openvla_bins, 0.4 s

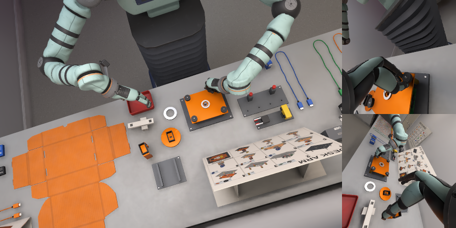R -125 -45 988, 14 32 94, 95 23 -22, 81, tips 13 -9 104, 20 88 105, 6 88 105. L 177 -97 1141, 15 33 93, 88 38 -27, 10, tips 15 -23 104, 15 -49 105, 4 -43 103. Base. Camera 1124, -15 -33 -93

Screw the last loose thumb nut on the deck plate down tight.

165 136 184 124 123 111 214 128 133 128 128 124 128 128 124 128 128 128 128 128 128 128 48 126 137 129 127 119 130 128 126 128 128 128 128
